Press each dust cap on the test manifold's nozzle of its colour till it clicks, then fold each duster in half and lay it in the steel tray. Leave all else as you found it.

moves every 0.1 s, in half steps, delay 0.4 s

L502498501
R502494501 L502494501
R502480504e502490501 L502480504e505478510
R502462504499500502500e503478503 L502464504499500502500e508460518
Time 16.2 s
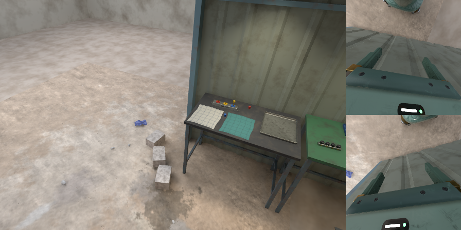C535 R701760787500600501589500454110e661722845 L777739740499600500588501453110e844697711

R502450504e504468501 L503448505e510450522
R503450503e506466500 L503450503e507454519
R500456500e507464504 L502456501e506454518
R500456500e508458507 L500456500e507450519
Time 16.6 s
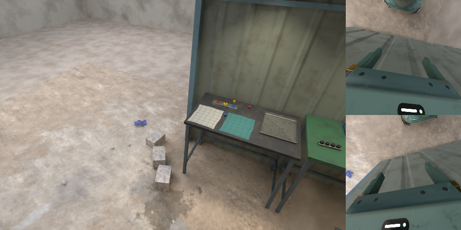C535 R701756787500600500589500454110e661720845 L777735740499600500588501453110e844693713

R502452501e508454507 L500452503e507448519
R502452501e508452507 L502452501e507448519
R500454500e508454507 L501456498e506450518
R498458499e508454507 L500458497e506452518
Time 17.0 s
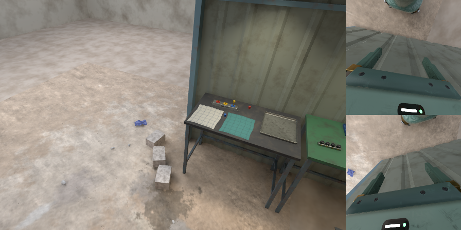C535 R701746787500600500589500454110e663712845 L778725740499600500588501453110e846683717

R498464499e506460505 L498464499500500500500e503458515
R500478497500500500500e506470505 L498478499e502468510
L498492499
hold
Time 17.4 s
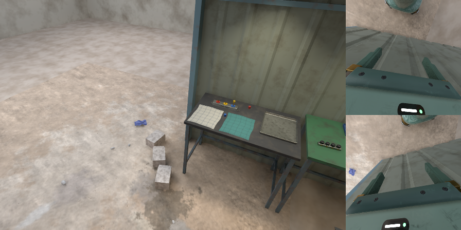C535 R701737787500600500589500454110e664702846 L778716740499600500588501453110e848672721

hold
L500496500500500500500
R500498503500500500500
R500498503500502500500 L502498501
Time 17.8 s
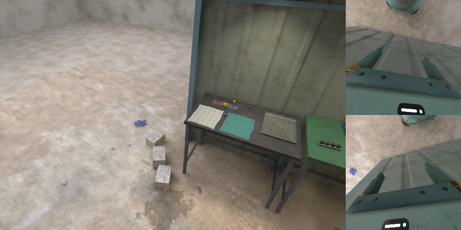C535 R701734787500600501589500454110e665698846 L777713740499600500588501453110e848668722

R499498502499506502500
R496498502497514503500
R492498503498524506500
R490498505496532507500
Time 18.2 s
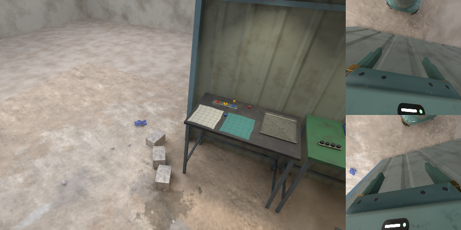C535 R701734787500600501589500454110e665698847 L777713740499600500588501453110e848668722

R490498505495536509500
R488498505494536510500
R488498505494536510500
R489498506495536509500
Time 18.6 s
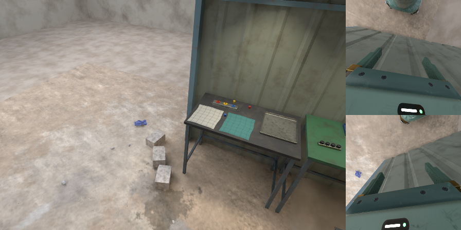C535 R699734787497600499580502440110e665699848 L777713740499600500588501453110e848668722

R489498506495538509500
R488498505495538509500
R488498505495536509500
R488498508495536509500
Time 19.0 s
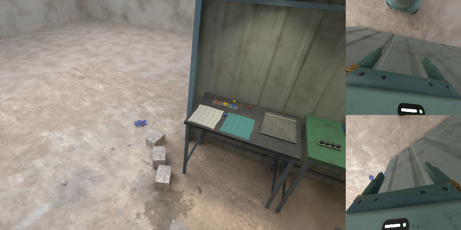C535 R697734788489599497562504421110e665699849 L777713740499600500588501453110e848668722

R488500508495536509500
R489500506495536509500
R489498506495536509500
R489498506495536509500
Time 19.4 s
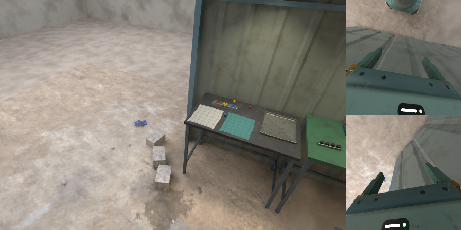C535 R694734789482598497538504408110e665698849 L777713740499600500588501453110e848668722

R489498506495536509500e503486503 Le500500500
R489498506495532509500e503484503
R493498505496522507500e503486503
R496498505497514503500e502494501
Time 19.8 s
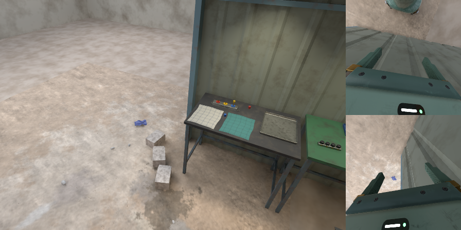C535 R692734791475597499512503401110e665698849 L777713740499600500588501453110e848668722

hold
hold
hold
hold
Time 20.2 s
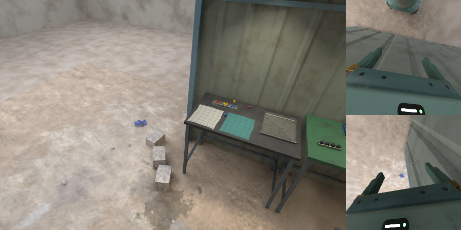C535 R690734792471596502495500400110e665695849 L777713740499600500588501453110e848668722

hold
R502498501
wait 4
B500498500
B499496501
B499494501
B499492501
B498490502
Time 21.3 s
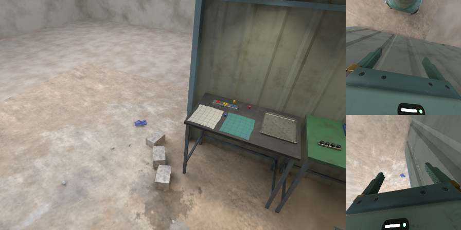C535 R690734792471596502494500400110e665695849 L777713740499600500588501453110e848668722

B498488503
B497485503
B497483503
B497481503
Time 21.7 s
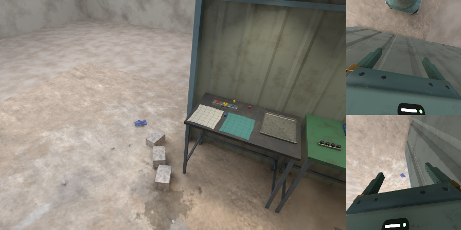C535 R688734793471596501494500400110e663695851 L775713741499600500589501453110e846668725

B497479504
B496476504
B495474505
B495473505
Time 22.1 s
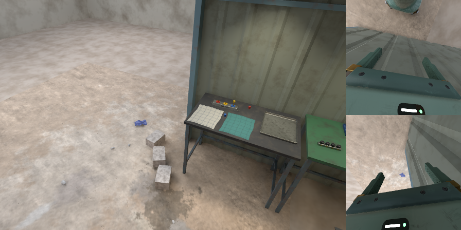C535 R683734796471596501495500400110e657695854 L771713745499600500589501454110e841668729

B495471506
B495469506
B495467506
B494465506
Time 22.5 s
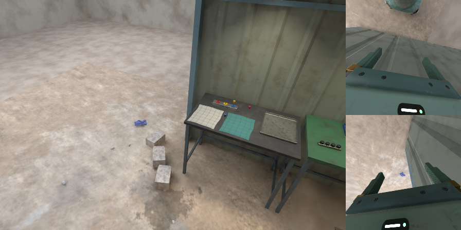C535 R675734801471596501497500400110e648695858 L764713751499600500590501455110e834668736

B494463507
B494461507
B494459507
B493458508
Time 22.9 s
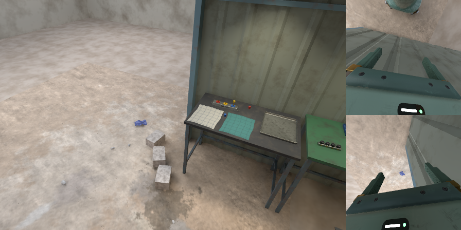C535 R665734806471596500498500400110e637695863 L755713758499600500590501457110e825668745

B492456508
B492455508
B492453509
B493452509
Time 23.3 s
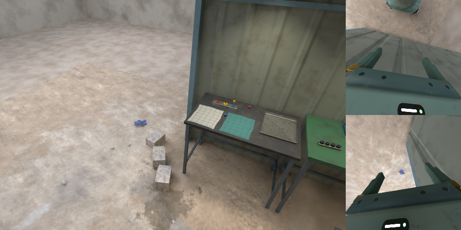C535 R653734813471596500500500400110e623695870 L743713766499600500591501459110e813668755

B492450509
B492449509
B491447510
B491446510
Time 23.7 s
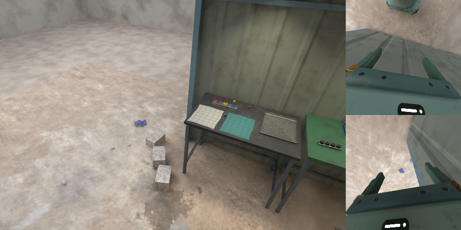C535 R638734821471596499503500400110e607695877 L730713777499600500592501461110e800668767

B491445510
B491445510
B491444510
B491443511
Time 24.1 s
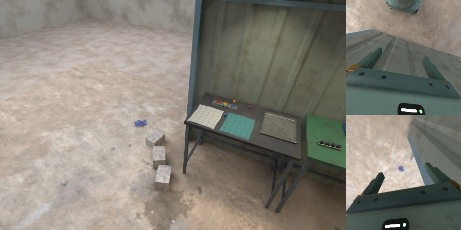C535 R621734829471596498506500400110e588695885 L714713787499600500593501464110e784668780

B491441511
B490441511
B490440511
B490439511
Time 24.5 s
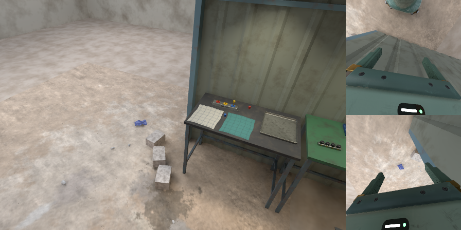C535 R603734838471596497508500400110e568695892 L697713799499600500594501466110e767668793

B490439511
B490439511
B490439511
B490438511
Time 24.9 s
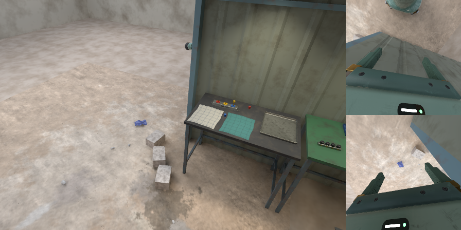C535 R583734846471596496512500401110e546695899 L678713810499600500595501469110e748668807

B490438512
B490438512
B490438511
B490438511
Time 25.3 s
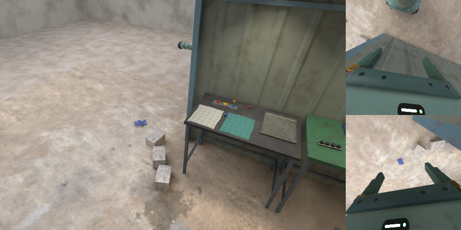C535 R562734854471596496515500401110e523695906 L658713821499600500596501472110e728668820

B490438511
B490438512
B490439511
B491439511
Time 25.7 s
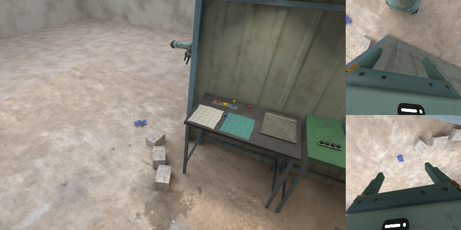C535 R540734861471596495518500402110e500695912 L638713832499600500597501476110e708668833

B491440511
B490440511
B490441511
B490441511
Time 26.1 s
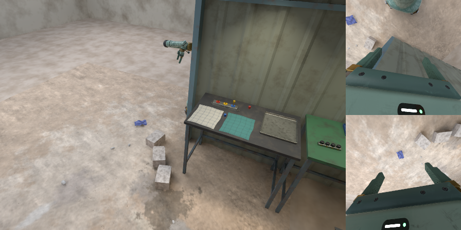C535 R519734868472596494521500402110e477695917 L617713842499600500598501479110e687668845

B491442511
B491443510
B491444510
B491445510
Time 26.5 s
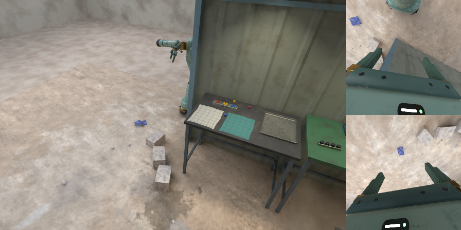C535 R498734874472596493525500403110e454695922 L597713850499600500598501482110e667668856

B491446510
B491447510
B492449510
B492450509
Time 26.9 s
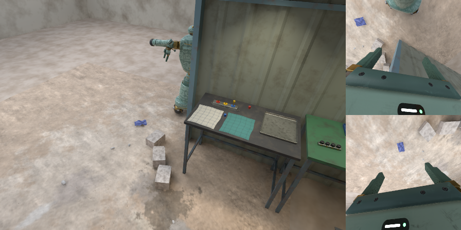C535 R477734878472596492527500404110e433695925 L577713858499600500599501485110e647668866

B492451509
B492452509
B493454509
B493456508
